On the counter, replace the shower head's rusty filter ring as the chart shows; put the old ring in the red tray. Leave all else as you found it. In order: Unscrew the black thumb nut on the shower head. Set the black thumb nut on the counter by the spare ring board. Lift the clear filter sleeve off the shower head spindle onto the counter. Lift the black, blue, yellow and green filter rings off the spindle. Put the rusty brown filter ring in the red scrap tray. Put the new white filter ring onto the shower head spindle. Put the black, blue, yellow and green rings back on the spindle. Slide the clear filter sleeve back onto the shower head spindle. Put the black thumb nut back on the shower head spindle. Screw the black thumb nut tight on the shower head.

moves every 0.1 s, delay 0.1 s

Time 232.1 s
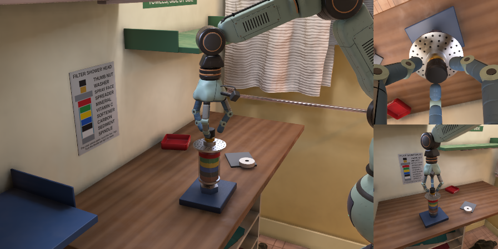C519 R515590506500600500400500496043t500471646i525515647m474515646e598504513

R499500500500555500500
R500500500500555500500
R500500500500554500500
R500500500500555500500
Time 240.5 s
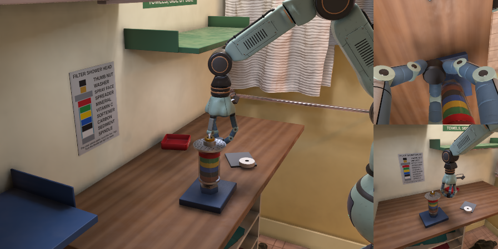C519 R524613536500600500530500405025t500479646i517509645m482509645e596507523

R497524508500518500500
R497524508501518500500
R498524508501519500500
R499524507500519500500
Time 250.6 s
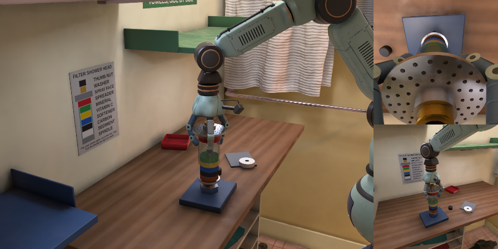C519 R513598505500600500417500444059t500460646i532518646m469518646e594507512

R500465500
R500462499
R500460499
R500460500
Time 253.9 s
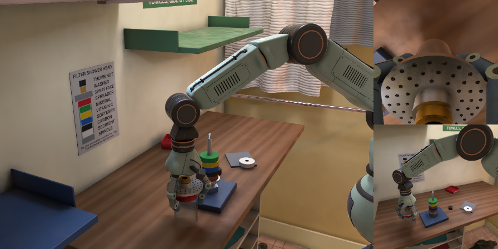C519 R496629472500600499400500503059t500460646i531518646m469517646e571531496

hold
hold
R500501500
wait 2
R500502500t500503501i495497500m504497500
Rt500487504i510506504m490506504
Rt500472503i527516504m472516504
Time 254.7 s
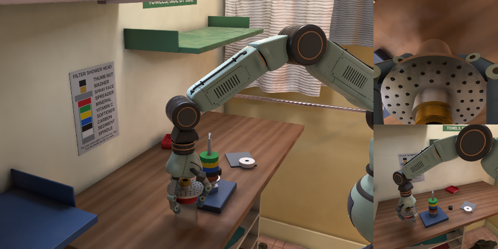C519 R496630472500600499400500503060t500459647i532518646m469518646e571531496

Rt500463499i533519501m467520501
Rt500473497i529517497m471517497
R500499500i516510496
Rt500495498
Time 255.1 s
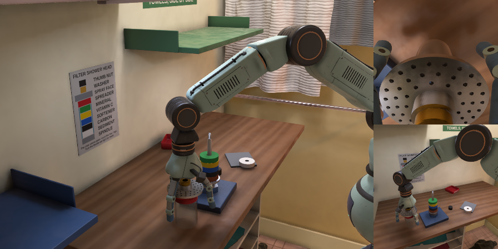C519 R496631472500600499400500503139t500421648i567538649m434538648e571531496

hold
R500499500t500503499i497498499m503498499
R500494500t500515500i490494500m510495500
R500488500t500513500m509495499
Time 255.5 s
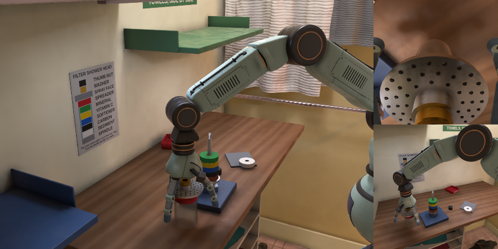C519 R496630472500600499400500503142t500419647i569540647m431540647e571531496

R501479500t500509500i491494500m509495500
R501470500t500505500i491495500m509495500
R500465499t500504500i491495500m510494500
R500464499t500505500i491495500m509495500
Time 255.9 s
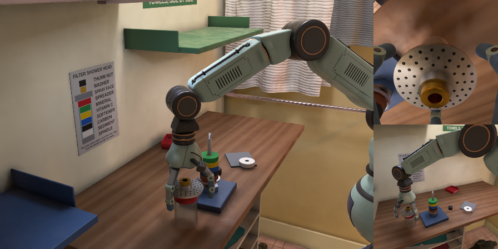C519 R496620472500600499400500503112t500435647i555532647m445532647e575526496

R501470500t500506500i491495500m509495500
R501476500t500507500i491495500m510494500
R503486500500501501500t500508500i490494500m510494500
R506493501500503502500t500508500i490494497m510494496
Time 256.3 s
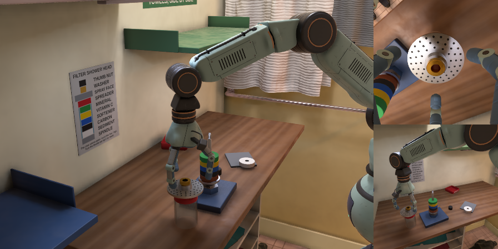C519 R497608472500600499400500503090t500443647i544526647m457525647e578522497

R512497502500506503500t500508500i490494492m510494491
R517498503500509504500t500508499i490494488m511493486
R521497505501511505500t500511495i490494489m510494490
R524496506502513506500t500512491i490494493m509495494
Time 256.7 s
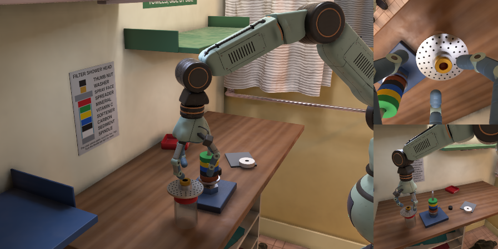C519 R502606473494600499401494513061t500453646i530518637m471517636e585514499

R526496507502514507500t500512489i491495497m509495498
R526497508502514507500t500512491i490494499m511494500
R525497510502514506500t500509495i491495500m509495500
R523498512503513506500t500507498i496498500m505497500
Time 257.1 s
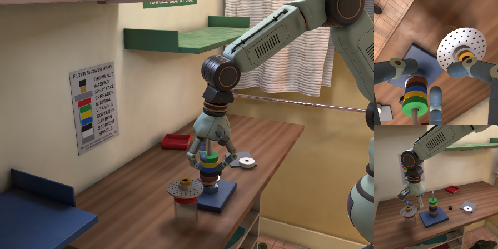C519 R513605477484599504407484533033t500470634i519511633m482510633e597505502

R521501515504513506500t500505499i496498500m503498500
R519504517504514505500t500504500
R516507518504514505500t500505500m501500500
R512511519504513506500t500507500
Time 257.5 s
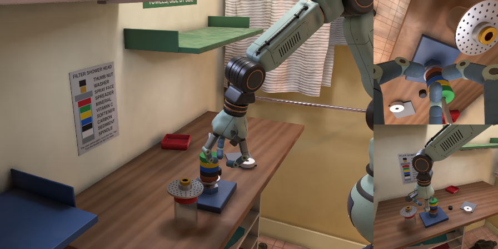C519 R521605483477597512416475548022t500476633i515509633m486508633e604501504

R508514519504514506500
R505516518505514505500t500501499i499499499m501499499
R501516515505512504500t500502498i496497497m504497497
R497514512504510503500t500502500i501500500m499500500
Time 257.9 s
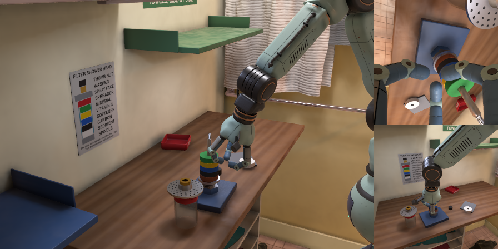C519 R525612492473593524432463563017t500482632i513508632m487508632e604501505

R497511509503508502500i501501501m499501501
R497507506502505502500
R498503503501503501500
R500501501501501500500
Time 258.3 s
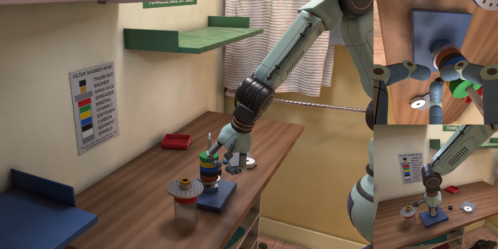C519 R523616495472591530439459568015t500484632i513508632m487508633e601502504

hold
hold
Ri498499501m501499501
Ri507504504m493504504
hold
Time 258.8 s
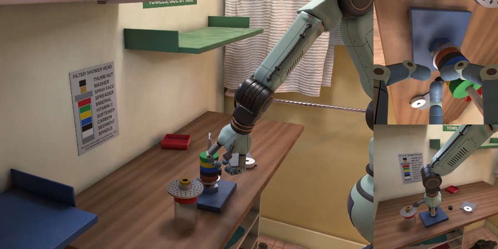C519 R523616496473591531440459568017t500484633i514508634m486508634e601503503

Ri507504504m493504504
Ri507504503m493504503
Ri507504503m493504503
Ri507504503m492504503
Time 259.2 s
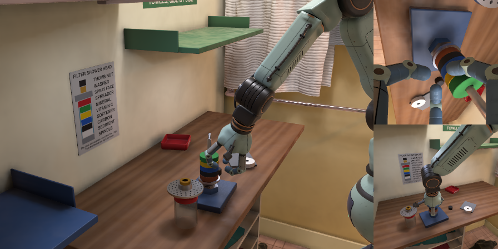C519 R523616496473591531440459568031t500484633i523514639m477514639e601503503

Ri508504502m492504502
Ri508504502m492504502
Ri508504502m493504502
Ri506503502m494503502
